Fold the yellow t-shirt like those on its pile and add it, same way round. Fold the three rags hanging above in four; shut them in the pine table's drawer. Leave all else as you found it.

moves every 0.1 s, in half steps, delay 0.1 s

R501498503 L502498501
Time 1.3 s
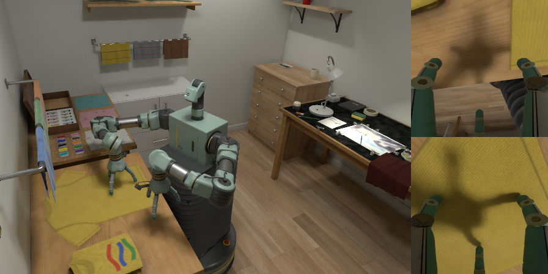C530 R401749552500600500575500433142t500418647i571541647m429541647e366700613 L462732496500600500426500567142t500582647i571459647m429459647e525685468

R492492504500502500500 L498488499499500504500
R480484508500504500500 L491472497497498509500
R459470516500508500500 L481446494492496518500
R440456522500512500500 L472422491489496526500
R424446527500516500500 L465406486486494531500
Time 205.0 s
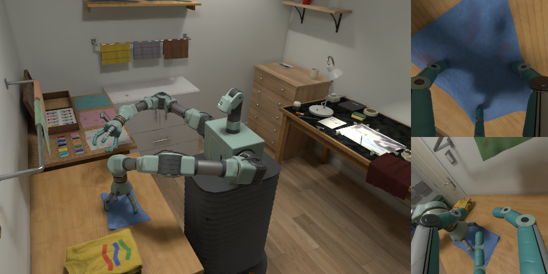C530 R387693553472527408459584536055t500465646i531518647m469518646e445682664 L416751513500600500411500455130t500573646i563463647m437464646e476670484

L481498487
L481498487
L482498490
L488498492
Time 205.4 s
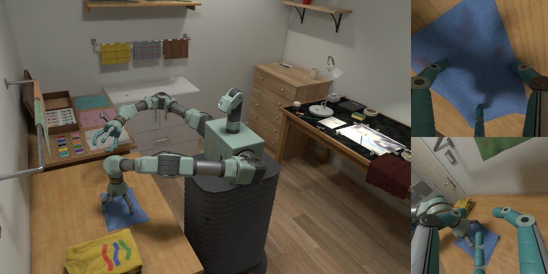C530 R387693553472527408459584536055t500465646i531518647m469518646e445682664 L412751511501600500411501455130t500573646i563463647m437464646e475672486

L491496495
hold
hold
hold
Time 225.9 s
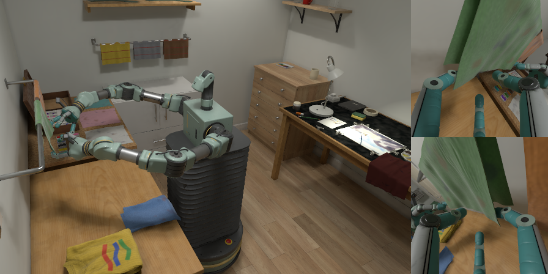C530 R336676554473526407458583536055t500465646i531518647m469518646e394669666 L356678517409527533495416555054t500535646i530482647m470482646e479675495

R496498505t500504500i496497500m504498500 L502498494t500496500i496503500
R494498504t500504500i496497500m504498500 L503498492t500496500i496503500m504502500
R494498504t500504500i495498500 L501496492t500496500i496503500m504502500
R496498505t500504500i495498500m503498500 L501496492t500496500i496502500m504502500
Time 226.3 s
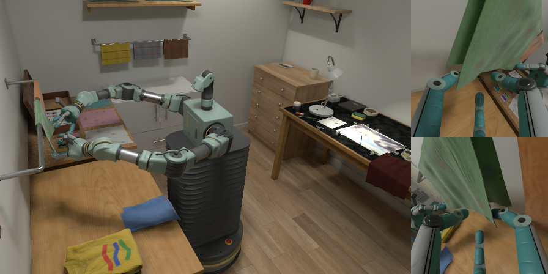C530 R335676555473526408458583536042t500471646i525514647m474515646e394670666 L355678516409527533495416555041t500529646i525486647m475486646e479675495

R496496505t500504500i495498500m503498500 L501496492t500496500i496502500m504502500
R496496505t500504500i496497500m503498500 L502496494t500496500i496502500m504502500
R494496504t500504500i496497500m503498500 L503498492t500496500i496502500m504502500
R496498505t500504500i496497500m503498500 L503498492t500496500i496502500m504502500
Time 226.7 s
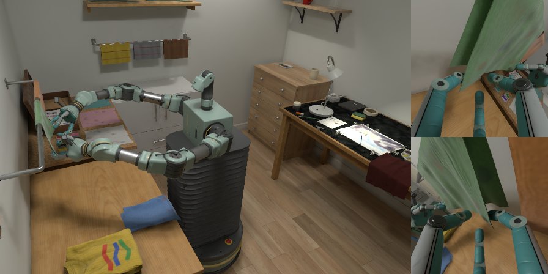C530 R334676555473526407458583536033t500476646i520512647m477513646e393671665 L355678514409527533495416555033t500525646i521488647m479488646e478676495

R496498507t500504501i495497500m503498501 L501498492t500496500i496502500m504502500
R496498507t500504501i495497500m503498501 L500498494t500496500i496503500m504503500
R494496506t500505500i495497500m504498500 L500496494t500496500i496503500m504503500
R494496504t500506500i495497500m505497500 L502496494t500496500i495503500m504503500
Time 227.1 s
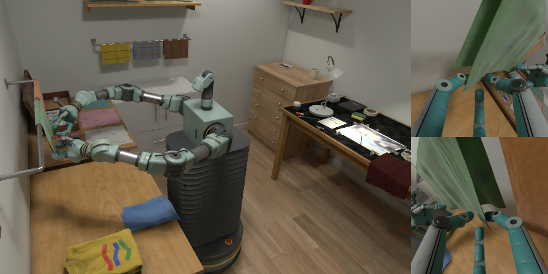C530 R333676556473526408458583536023t500481647i515508647m480511647e393671665 L355678513409527533495416555022t500520646i516491647m484491647e478676495

R496496505t500506500i495497500m505497500 L503496492t500496500i495502500m504502500
R496496505t500506500i495497500m505497500 L503498492t500496500i495502500m504502500
R496498505t500506500i495497500m505497500 L503498492t500496500i495503500m505502500
R496498505t500506500i495497500m505497500 L502498494t500496500i495503500m505503500
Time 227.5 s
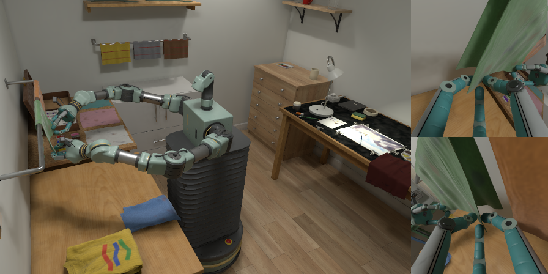C530 R331676556473526408458583536009t500488647i509505647m486508647e393672664 L355678511409527533495416555011t500514646i511494647m488493647e478677495

Rt500506499i494497499m505497499 L501496496t500496501i495503500m505503500
Rt500507499i494496499m505497499 Lt500496501i495503500m505503500
Rt500508499i497497499m505497500 Lt500495500i494503499m506503499
Rt500503499i497497498 Lt500493499i493504498m507503499
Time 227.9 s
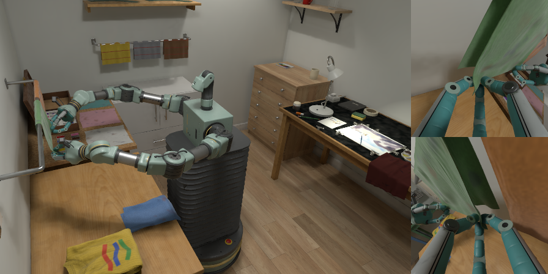C530 R331676557473526407458583536003t500491649i507505649m491505647e393672664 L354678510409527533495416555004t500511648i508496649m491496648e477677496

Rm506497499 Lt500492499i496502498m508504498
Rm507496498 Lt500493496i490506494m510505494
Rt500502498m507496499 L504498501t500482490i476514484m523512484
Rt500508496i490494494m508496495 Lt500474483i466521472m532517473
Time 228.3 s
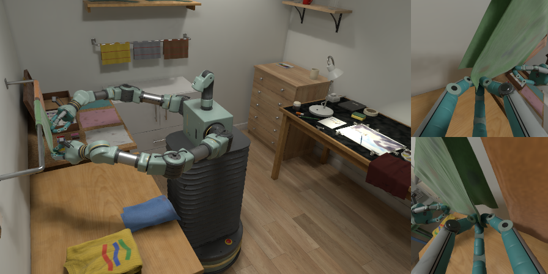C530 R331676557473526408458583536002t500491649i508505649m493503648e393672664 L354678510409527533495416555000t500508648i508494649m494498648e477677496

Rt500518490i478487485m519490486 Lt500472481i463523467m534517470
Rt500527483i468482473m529484474
Rt500529480i465479468m532482470
Rt500528481
Ri465479469
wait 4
R507492504498502493500 L509492505506498496500
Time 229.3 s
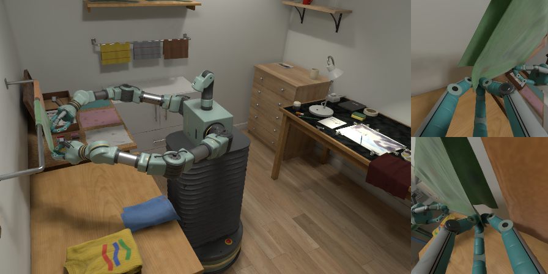C530 R331676557473526408458583536000t500493647i508505649m494503648e393672664 L354678510409527533495416555000t500507647i506495649m494499647e477677496

R514486509497504484500 L514486509515494492500
R523476514494508473500 L523476514525492489500
R532470517493510464500 L530470516534490486500
R538466519491512457500 L536466518539488483500
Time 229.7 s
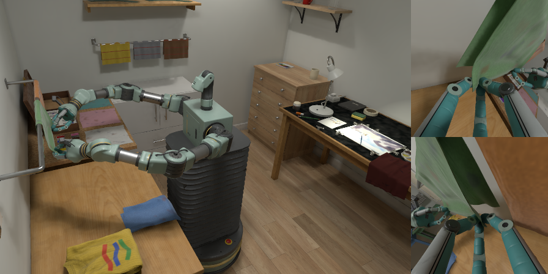C530 R333674558473527408470589535000t500493647i508505649m494503648e394669667 L357676512410528533489411545000t500507647i506495649m494499647e480674495

R540466519490512453500 L540466519542488480500
R540468519490512453500 L539466521542488480500
R539468521490512453500 L539468521544488481500
R539468521490512453500 L539468521544488481500
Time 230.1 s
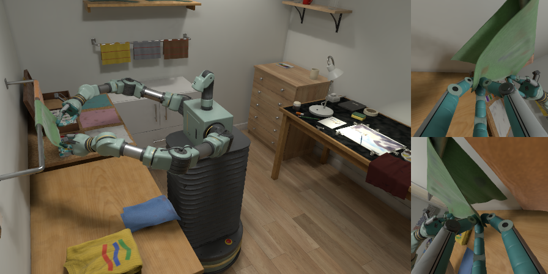C530 R339669561474529408495595531000t500493647i508505649m494503648e396663672 L362671515410529534477405522000t500507647i506495649m494499647e485668493

R539470521490512453500e516460522 L539470521544488481500e527464496
R541470522490512453500 L542470520544488481500e527462496
R541472522490512453500 L541470522544488481500e526464498
R544472521490512453500 L542470520543486478500e526468498
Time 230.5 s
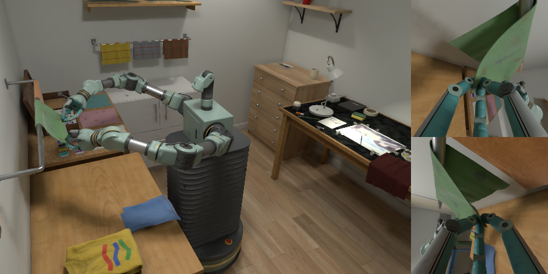C530 R345665564476531408522594525000t500493647i508505649m494503648e399656677 L368667518411530535467406498000t500507647i506495649m494499647e490662491

R543474523492512453500 L543472523543486478500e526470498
R543472523494514454500 L545472523542486476500e529462501
R547472524499516453500m532482471 L547472524538484475500e530456506
R551470525500518454500 L549468524537484472500e530448510
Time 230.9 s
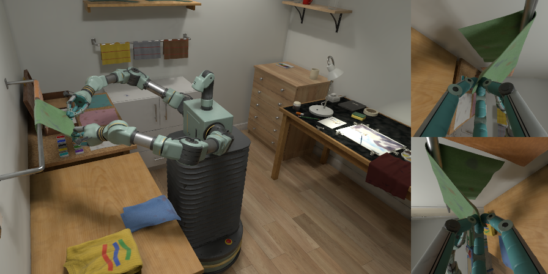C530 R351661567477533408547586520000t500493647i508505649m494503648e403649681 L375663521413533535457414474000t500507647i506495649m494500647e495656491

R553470526503518453500 L551468525535482470500e530448512
R552470528504518455500 L553468526535482470500e529450514
R552472528505518453500 L554468528535482470500e529452514
R552474528505518453500 L553472526535482470500e529456514
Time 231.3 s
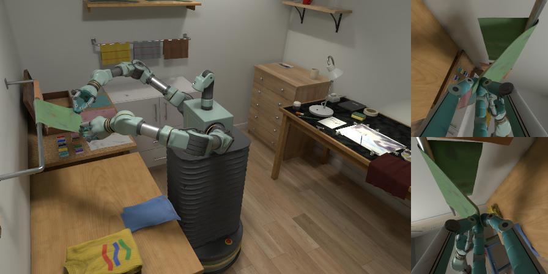C530 R359657571478540411568571515000t500493647i508505649m494503648e409640684 L382658525415540534447429454000t500507647i505494649m494500647e501647493

R552476528503518453500 L552472528537482470500
R552480528502518454500 L553476526537482470500
R552482528504518455500 L553480526535482470500
R553486526504518455500 L553486526535482470500
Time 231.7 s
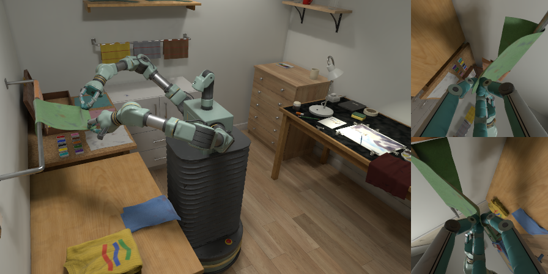C530 R367654575481547414585551509000t500493647i508505649m494503648e415632687 L390655529419547535443449436000t500507647i505494649m494500647e506641495

R553490526504520455500e528474509 L554490526533480471500
R554498528506522456500e527478513 L556496527531478470500
R556502529508524456500e525482514 L556500527529476470500
R558508530509524459500e524482516 L556506529530476468500
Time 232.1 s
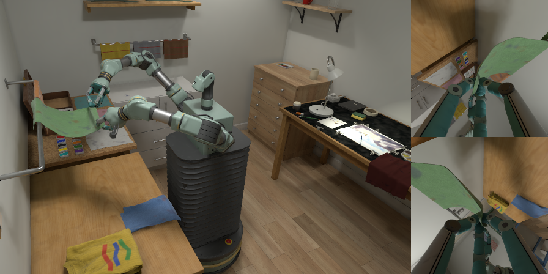C530 R375654579483554417596529500000t500493647i508505649m494503648e420628689 L399654533423554535444471422000t500507647i505494649m494500647e512636497

R558512530509526459500e520486515 L556510529530474468500
R556518527509526459500e518490516 L556516529528474467500
R556522527509526459500e514494515 L556520529527474469500
R556528527509526459500e510498516 L556526529527474469500
